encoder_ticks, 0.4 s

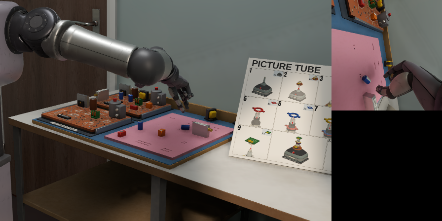R joints 142 104 27 117 37 60 -153, 433 -428 95, -2 -41 -91, 100 -5 0, 15, tips 12 20 104, 13 59 105, 5 37 62, -8 34 56. Torso joints 742. Base. Camera -1088 -855 550, 91 29 -28, 31 -95 3
3661,3227,2359,3374,2470,2732,302,15,12,20,104,13,59,105,5,37,62,-8,34,56,742,0,0,2048

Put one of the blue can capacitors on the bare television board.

3596,3226,2323,3346,2380,2587,251,15,12,20,104,12,59,105,5,37,62,-8,34,56,743,0,0,2048
